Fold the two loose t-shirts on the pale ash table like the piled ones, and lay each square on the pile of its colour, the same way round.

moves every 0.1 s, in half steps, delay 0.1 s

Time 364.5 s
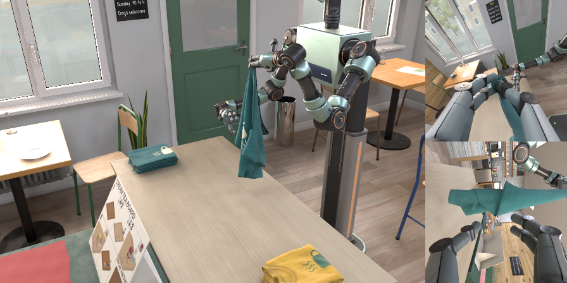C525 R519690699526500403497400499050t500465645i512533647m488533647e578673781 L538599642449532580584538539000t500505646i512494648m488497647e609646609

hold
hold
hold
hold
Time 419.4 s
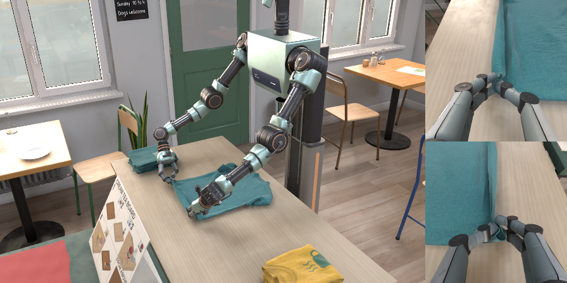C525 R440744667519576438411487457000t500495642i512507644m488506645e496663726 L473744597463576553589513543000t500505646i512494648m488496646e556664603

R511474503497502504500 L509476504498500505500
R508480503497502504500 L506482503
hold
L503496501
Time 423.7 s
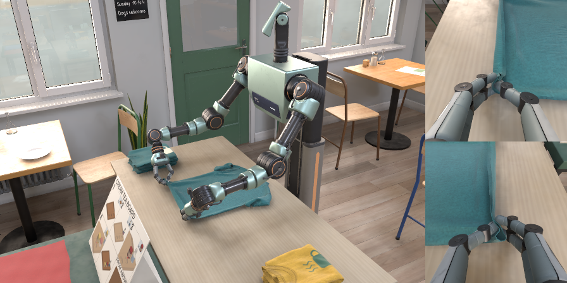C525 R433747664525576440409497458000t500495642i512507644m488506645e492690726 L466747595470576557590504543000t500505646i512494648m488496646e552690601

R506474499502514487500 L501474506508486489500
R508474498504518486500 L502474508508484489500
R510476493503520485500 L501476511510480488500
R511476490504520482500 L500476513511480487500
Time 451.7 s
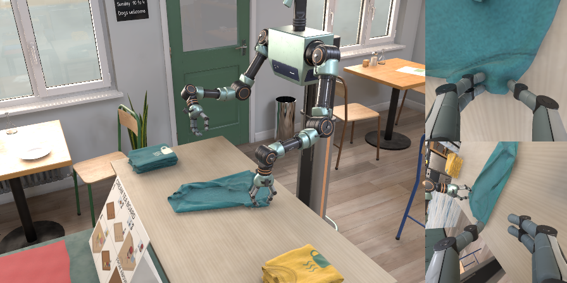C525 R479706722530569434431563535040t500471646i512528647m488528647e533676793 L547750622495600499597505523038t500528645i512474646m488473646e616680665

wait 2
Lt500498500i500502500m500501500
Lt500491498i500506499m500506499
L504502503501500497500t500483495i500513497m500512497
Lt500477491i500519494m500518494
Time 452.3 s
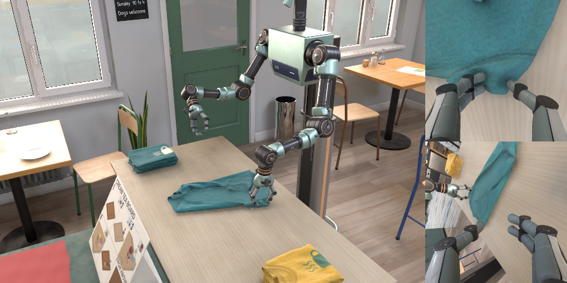C525 R479706722530569434431563535040t500471646i512528647m488528647e533676793 L547750622495600499597505523030t500524644i512476646m488476646e616680665

Lt500481493i500517495m500516495
Lt500490497m500511498
L503498501t500498501i500504500m500504501
Lt500500502i500503501m500502501
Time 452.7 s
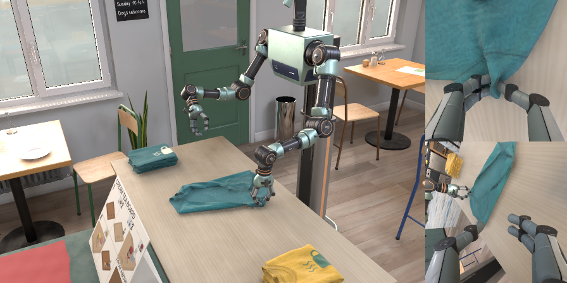C525 R479706722530569434431563535040t500471646i512528647m488528647e533676793 L547751622496600499597504523003t500509640i512489643m488488643e616680665

L503500501t500501502i500501501m500501501
L503500501t500501502i500501501
Lt500501501m500500501
L504500500501500497500t500500501m500501501
Lt500499500m500501500
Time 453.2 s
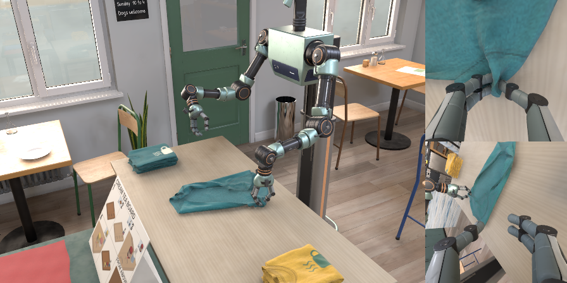C525 R479706722530569434431563535040t500471646i512528647m488528647e533676793 L547751622497600499597503523006t500511643i512489644m488488645e615680665

Lt500497499i500503500m500503499
L504502503t500493497i500506499m500506498
Lt500491497i500508498m500507498
Lt500486494i500512496m500511496
Lt500484492i500513495m500513495
L505500502t500482491i500515494m500515494
L505500502499500498500
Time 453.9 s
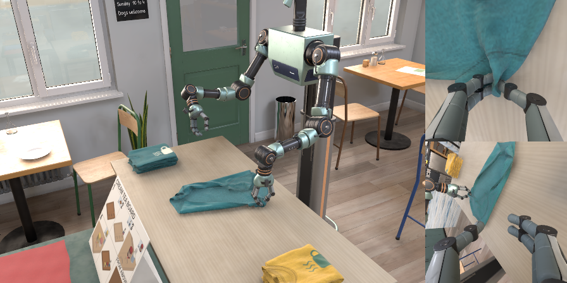C525 R479706722530569434431563535040t500471646i512528647m488528647e533676793 L547751622497600500597503523002t500509643i512491645m488490645e615680665

Lt500482490
Li500516493m500515493
L504502503
L505504502
hold
L506504503
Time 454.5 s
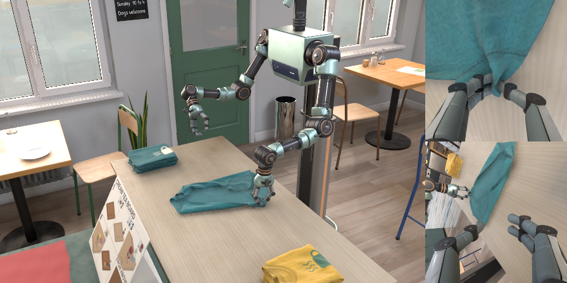C525 R479706722530569434431563535040t500471646i512528647m488528647e533676793 L548751622497600499597503523001t500509643i512491645m488491645e616680665

hold
L505504502
hold
L505504502501500497500
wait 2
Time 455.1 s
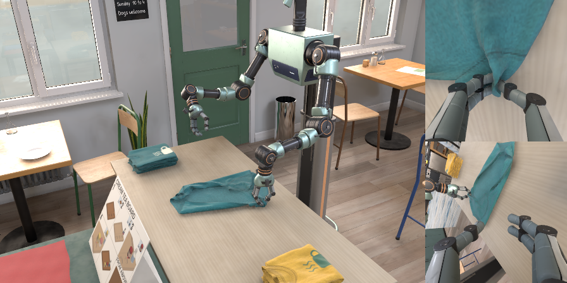C525 R479706722530569434431564535040t500471646i512528647m488528647e533676793 L548751622498600499597502523001t500509643i512491645m488491645e615680665

hold
L504496503
L503488505
L501480506
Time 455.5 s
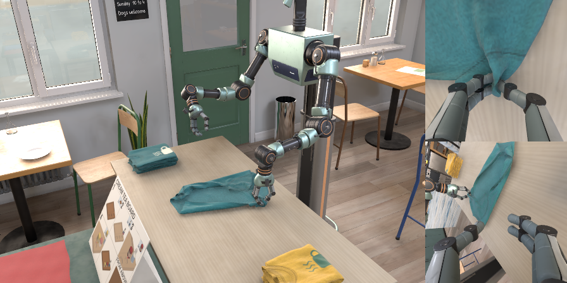C525 R479706722530569434431563535040t500471646i512528647m488528647e533676793 L548750623499600500597502523001t500509643i512491645m488491645e616680665

L498474505t500481490
L497470506
L496470509
L497468511
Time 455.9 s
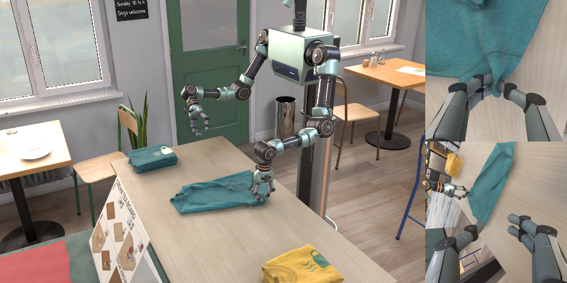C525 R479706722530569434431563535040t500471646i512528647m488528647e533676793 L547744624499600499597502523001t500509643i512491645m488491645e616680665

L496468514500498500500
L493468517500496500500
L492470523500494500500
L489470526502494499500
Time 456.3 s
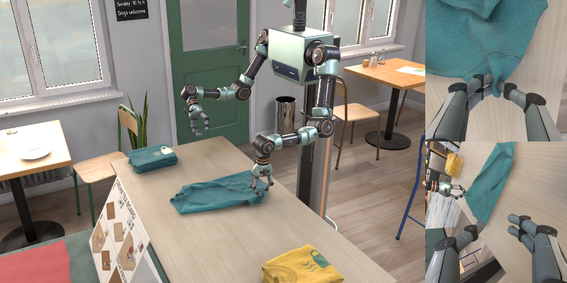C525 R479706722530569434431563535040t500471646i512528647m488528647e533676793 L546738627498600499597502525001t500509643i512491645m488491645e616681666

L486472530502492499500
L483474532500492500500
L484478533500494500500
L483482536500492500500
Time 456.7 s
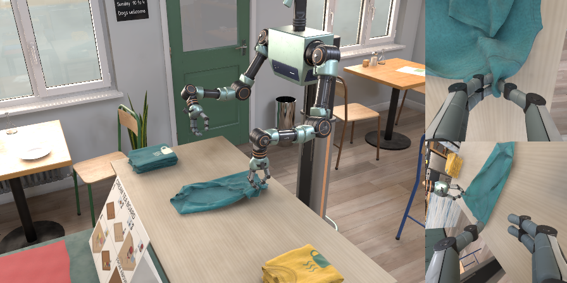C525 R479706722530569434431563535040t500471646i512528647m488528647e533676793 L542733633499600500595501530001t500509643i512491645m488491645e614682670

L483484536500492500500
L482490539500492500500
L482494539502492499500
L484498538502492499500
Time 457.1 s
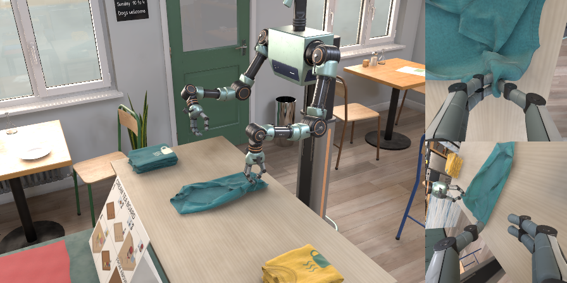C525 R479706722530569434431563535040t500471646i512528647m488528647e533676793 L539731640499600500594501535001t500509643i512491645m488491645e611683675

L484502533500492500500
L484506533500494500500
L486510533500494500500
L486514530500494500500
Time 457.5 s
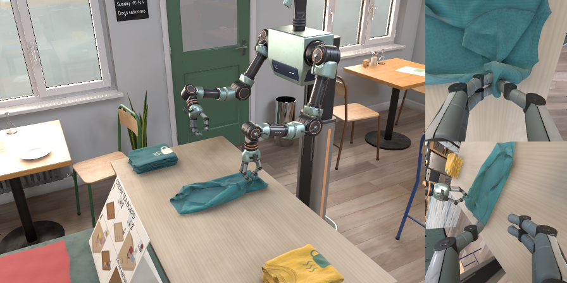C525 R479706722530569434431563535040t500471646i512528647m488528647e533676793 L535732647500600500592500540001t500509643i512491645m488491645e607684681

L487516527
L489516526500496500500
L490516523
L491516521500496500500
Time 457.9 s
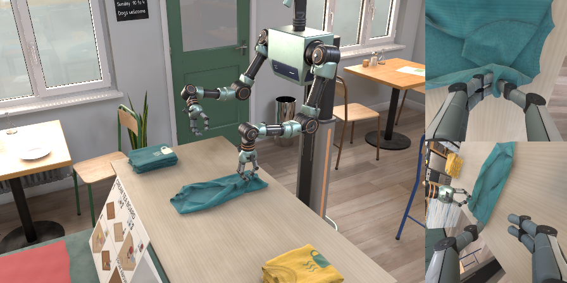C525 R479706722530569434431563535040t500471646i512528647m488528647e533676793 L532737653500600500590500543001t500509643i512491645m488491645e604684688

L492516520500496500500
L493514517500496500500
L496512514
L497506508
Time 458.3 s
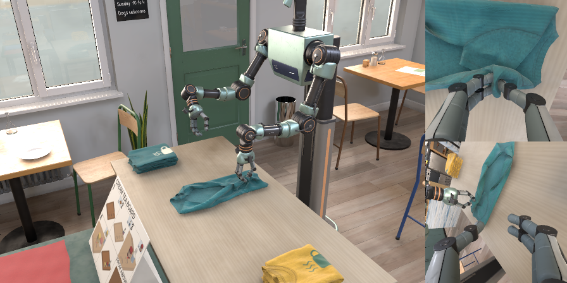C525 R479706722530569434431564535040t500471646i512528647m488528647e533676793 L530740657500600500589500545001t500509643i512491645m488491645e603684691

L500500504
hold
hold
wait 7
L503498496
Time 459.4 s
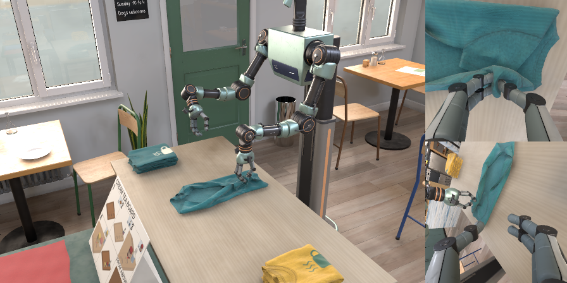C525 R479706722530569434431564535040t500471646i512528647m488528647e533676793 L530740657500600500589500545001t500509643i512491645m488491645e602684691

L505496493
L508494489
L509494486
L509496484
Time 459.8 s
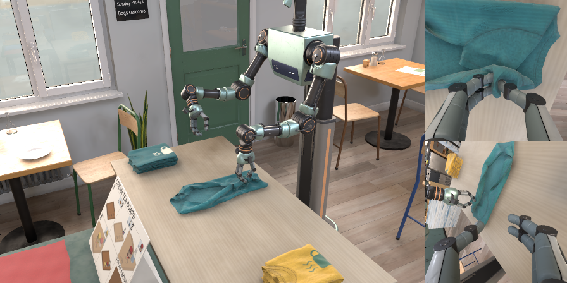C525 R479706722530569434431564535040t500471646i512528647m488528647e533676793 L531740655500600500589500545001t500509643i512491645m488491645e603684689

L509498484
L510500485
L511504483
L511506483
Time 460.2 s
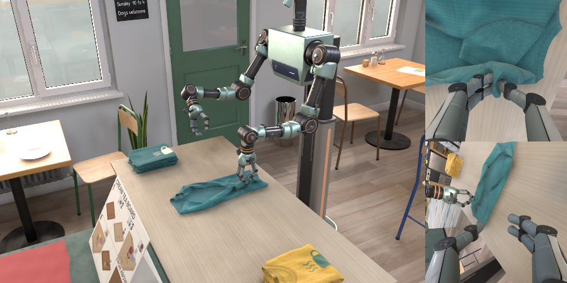C525 R479706722530569434431564535040t500471646i512528647m488528647e533676793 L533740652500600500589500545001t500509643i512491645m488491645e605684686

L510510485
L510512488
L508512489
L505512493
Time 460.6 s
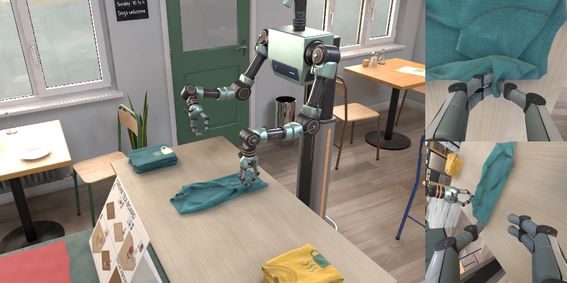C525 R479706722530569434431563535040t500471646i512528647m488528647e533676793 L534742649500600500589500545001t500509643i512491645m488491645e606684684

L504512495
L504512498
L504510498t500482490
Lt500487494i500511496m500510496
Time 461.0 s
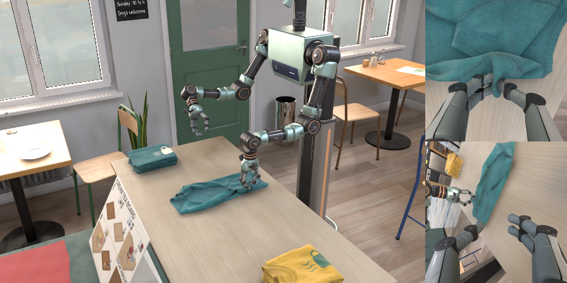C525 R479706722530569434431563535040t500471646i512528647m488528647e533676793 L535745648500600500589500545001t500509643i512491645m488491645e606684683

L500500500t500498499i500502499m500501499
Lt500506502i500495501m500495501
Lt500507502i500494501m500494502
Lt500507502i500494501m500495502
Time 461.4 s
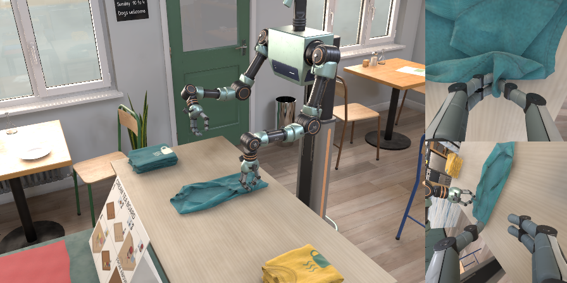C525 R479706722530569434431563535040t500471646i512528647m488528647e533676793 L535746647500600500589500545006t500512644i512489646m488488646e606684683

Lt500507501i500494501m500494501
L503496501i500495500
hold
L503496501t500505500i500494500m500494500
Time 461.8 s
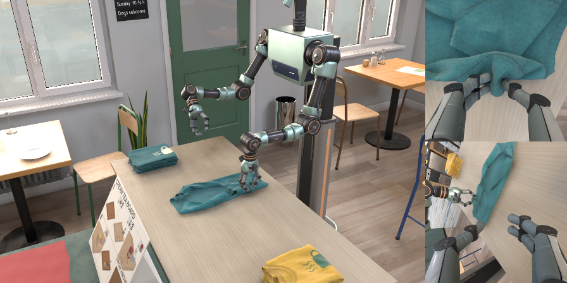C525 R479706722530569434431564535040t500471646i512528647m488528647e533676793 L535745647500600500589500545020t500520646i512482647m488482647e606684683

L503492501t500503500i500496500m500496500
L501486502t500507500i500492500m500492500
L503478501t500503500i500497500m500497500
L504466498t500507500i500494500m500494500
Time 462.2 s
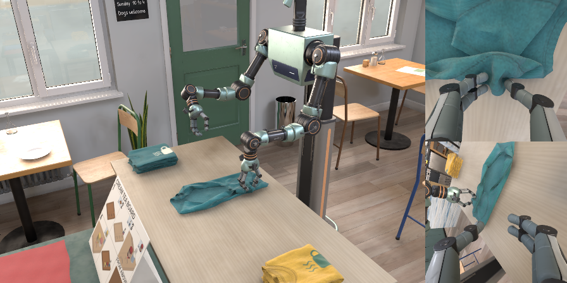C525 R479706722530569434431563535040t500471646i512528647m488528647e533676793 L535744647500600500589500545032t500525646i512476647m488476647e606684683

L505458493t500503500i500497500m500497500
L507464487509500504500t500503500i500497500m500497500
L509474484518500509500t500500499i500499500m500499500
L512478480524500512500
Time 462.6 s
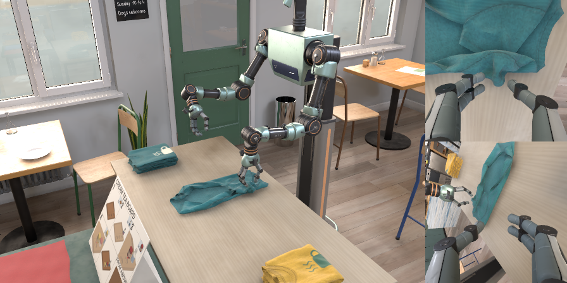C525 R479706722530569434431564535040t500471646i512528647m488528647e533676793 L536737646498600504589500545039t500529646i512472647m488472647e609683678

L511476478528500515500t500499500m500501500
L512480480527502513500t500495499i500503499m500504499
L509486484522502511500t500501500i500501500m500501499
L509490486519500510500t500500501i500501500m500501500
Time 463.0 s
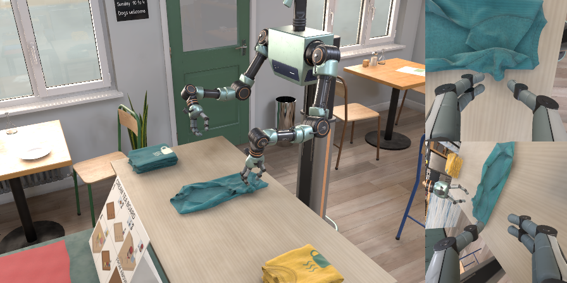C525 R479706722530569434431563535040t500471646i512528647m488528647e533676793 L538733642489597522590499545036t500526645i512473646m488474647e614680666

L509490486519500510500t500501500i500499500
L512494480524502512500t500496500i500502500m500503500
L517500473530502514500t500498500m500502500
L519508467531502515500t500496499m500503499
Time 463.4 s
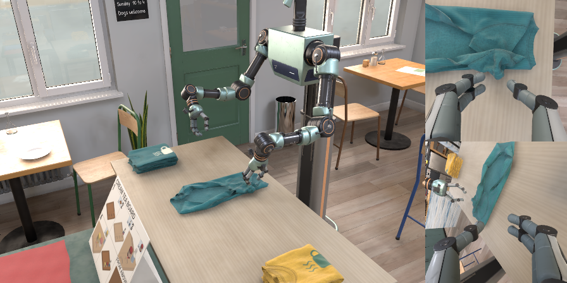C525 R479706722530569434431564535040t500471646i512528647m488528647e533676793 L539731638482591538590499544034t500526645i512474646m488475647e618676657

L517512468529502516500t500499500i500502500m500501500
L516518471528500515500t500497500m500502500
L514518475525500514500t500500501i500502500m500501500
L513518477522500511500t500498500i500502500m500502500
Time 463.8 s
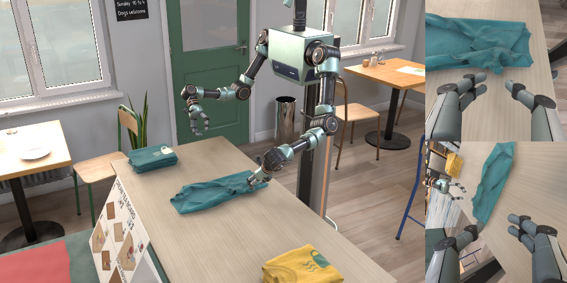C525 R479706722530569434431563535040t500471646i512528647m488528647e533676793 L542735632474579556590499543030t500523645i512476646m488477646e615671651

L509514484518502509500t500501500i500501500m500500501
L507508492m500499500
L504502498504500503500m500499500
hold
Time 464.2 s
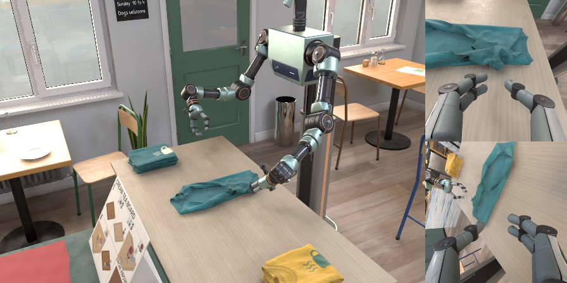C525 R479706722530569434431563535040t500471646i512528647m488528647e533676793 L544737629470571564591500542029t500524645i512477646m488477647e610668648

hold
hold
hold
L500498504503494494500i500499500
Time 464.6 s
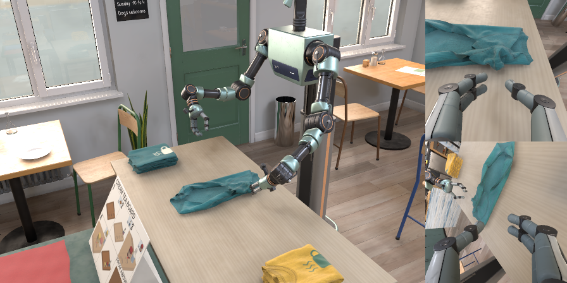C525 R479706722530569434431563535040t500471646i512528647m488528647e533676793 L544737629470570564590500543030t500524645i512477646m488477647e610668648

L501498506505486488500
L502498508508482485500
L504498507508482485500t500501500i500499500m500499500
L503498510509482484500
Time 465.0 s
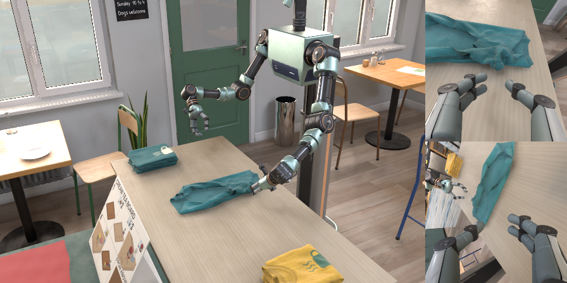C525 R479706722530569434431563535040t500471646i512528647m488528647e533676793 L544737629469570564587492550030t500524645i512477646m488477647e611668648

L502498508511480483500t500501500
L502498508510478481500
L502498508510476481500t500501500i500499500m500499500
L503498510512476480500
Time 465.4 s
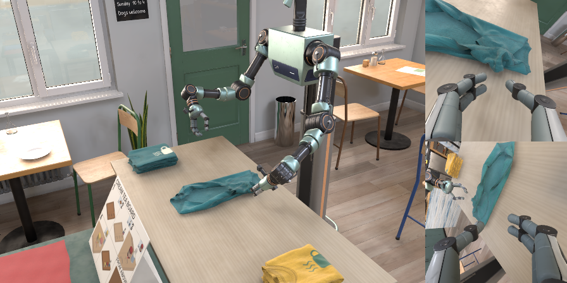C525 R479706722530569434431563535040t500471646i512528647m488528647e533676793 L544738631469570565575476562032t500525645i512476646m488476647e612669649

L502498508514474479500t500501500m500499500
L503500510513474477500
L503500510513474477500t500501500i500499500m500498500
L500498509511476478500t500501500
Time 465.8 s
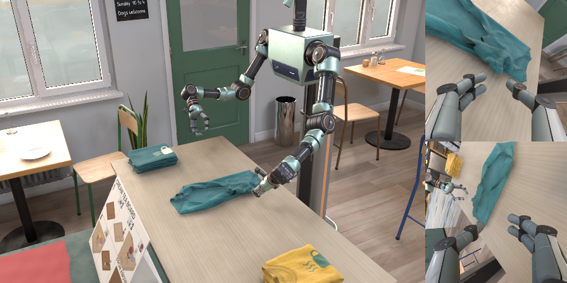C525 R479706722530569434431563535040t500471646i512528647m488528647e533676793 L544738632468568565558459571034t500526645i512475646m488475647e613670650

L499498507510478481500i500499500m500499500
L501498506511478483500
L501498506511478483500
L501498506509480484500
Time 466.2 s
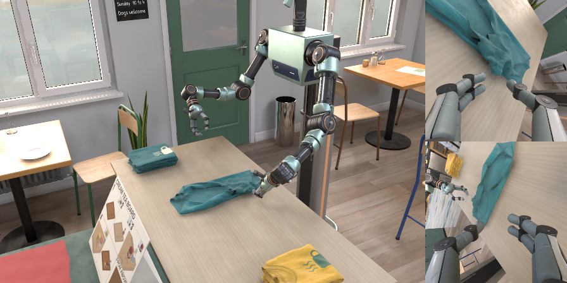C525 R479706722530569434431563535040t500471646i512528647m488528647e533676793 L544738633467568566539446575036t500527646i512474646m488474647e614670650

L501500506509480482500t500501500i500499500m500499500
L501502506510478481500
L499502507512476480500
L499500507513474477500
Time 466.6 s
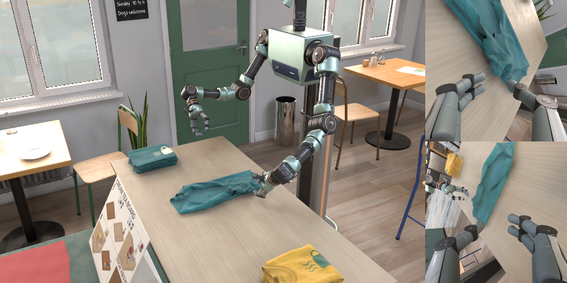C525 R479706722530569434431563535040t500471646i512528647m488528647e533676793 L544739634466567565519437575037t500528646i512474646m488473647e615671651

L499500507513474477500
L497504508512476480500
L496508509509480484500
L495510507509480484500
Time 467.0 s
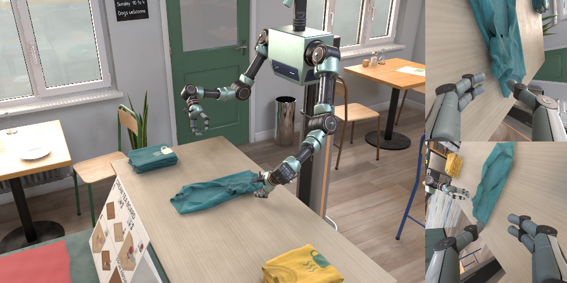C525 R479706722530569434431563535040t500471646i512528647m488528647e533676793 L543740635464567565496429570038t500528646i512473646m488473647e615672652

L494512506509480484500
L493512504509482484500
L491510505508482485500
L492510506508482485500
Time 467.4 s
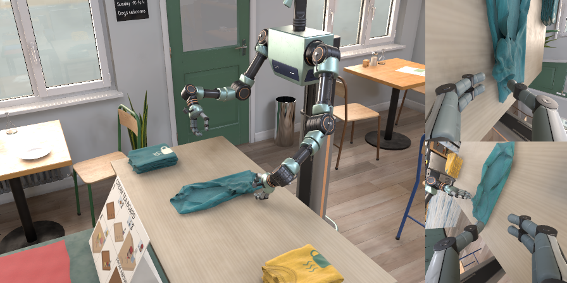C525 R479706722530569434431563535040t500471646i512528647m488528647e533676793 L541742636463567565478426564038t500528646i512473646m488473647e612672652

L496510509508484485500
L496508509504490491500
L496506509501496497500
L497504511
